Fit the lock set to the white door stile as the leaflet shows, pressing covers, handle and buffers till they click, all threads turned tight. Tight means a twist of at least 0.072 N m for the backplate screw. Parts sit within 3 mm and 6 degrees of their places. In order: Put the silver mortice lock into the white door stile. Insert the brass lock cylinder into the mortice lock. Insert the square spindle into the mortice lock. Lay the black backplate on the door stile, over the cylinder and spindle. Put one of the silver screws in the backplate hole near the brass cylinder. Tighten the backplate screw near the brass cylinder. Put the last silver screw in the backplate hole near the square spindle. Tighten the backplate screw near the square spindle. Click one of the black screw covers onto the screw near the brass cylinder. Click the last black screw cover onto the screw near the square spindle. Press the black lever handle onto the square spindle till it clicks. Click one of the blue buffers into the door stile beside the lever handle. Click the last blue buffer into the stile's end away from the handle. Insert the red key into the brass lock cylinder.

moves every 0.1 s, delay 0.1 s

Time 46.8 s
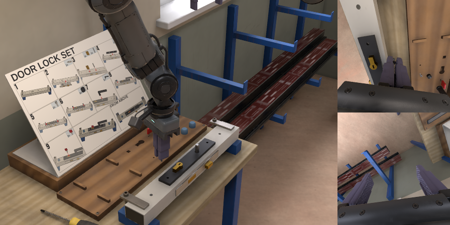C531 R532624634500600500416500445094e606592587 L496681500500600500435500576007e473552457

L504495481500449500500
L505495480500449500500
L505496479500451500500
L505498481501454500500
L503502487501467500500
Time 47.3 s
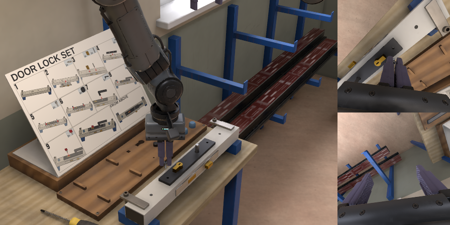C531 R532624634500600500416500445094e606592587 L498678489500600499401500489007e474547451

L502505493500482500500
L501503498500493500500
L500501499500498500500
hold
hold
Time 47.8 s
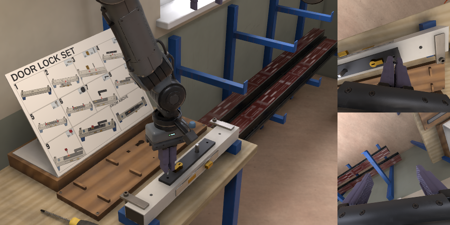C531 R532624634500600500416500445094e606592587 L499680486500600500410500456007e475546449

L501504501
L501507501
L501507500
L500506500
hold
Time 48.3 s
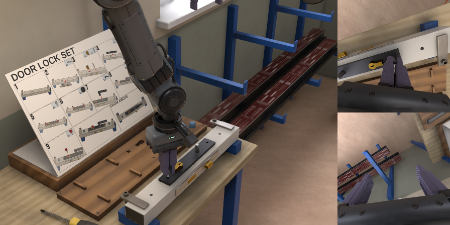C531 R532624634500600500416500445094e606592587 L500682486500600500410500456007e475548450

L500501500
hold
hold
L500502500e498501504
L500504500
L500505501
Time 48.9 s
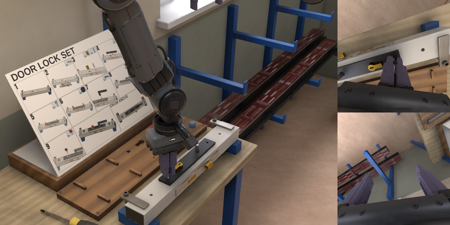C531 R532624634500600500416500445094e606592587 L500683485500600500410500456007e475549451

L501504500
hold
hold
L500502500
L500503500500504500500
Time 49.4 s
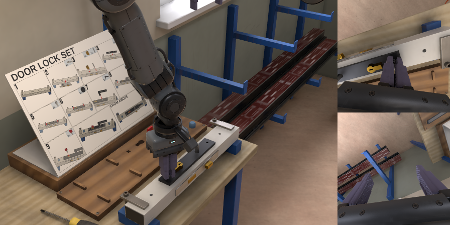C531 R532624634500600500416500445094e606592587 L500685486500600500410500456007e475550451

L501503500500523500500
L501501501500543500500
L501501501500551500500
L501501500500553500500
L501501500500553500500
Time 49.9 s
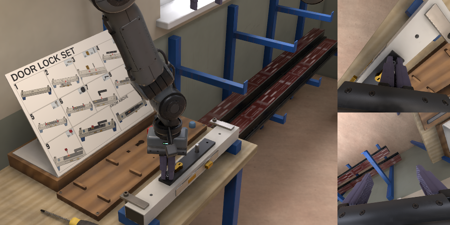C531 R532624634500600500416500445094e606592587 L499685486500600500402500519007e475551452

L500501500499553500500
L500501500499554500500
L500501500500553500500
L500501501500553499500
L500501501500553500500e497500506
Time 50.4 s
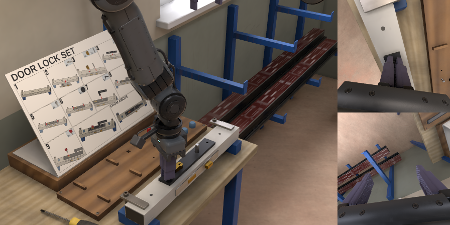C531 R532624634500600500416500445094e606592587 L500686485500600500465500594007e474551453

L500501501500553500500
L500501501500553500500
L500501501500553500500
L500501501500553500500
L500501501500553500500
